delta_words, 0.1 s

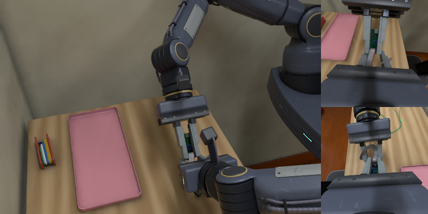R 65 549 492, 20 67 -72, -96 0 -27, 16. L 70 580 491, -25 57 78, 96 3 29, 34. Camera 675, 0 65 76, 100 0 0

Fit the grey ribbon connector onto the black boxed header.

R left 1 down 3 away 2 tipaway 0 close 16 L right 0 close 33
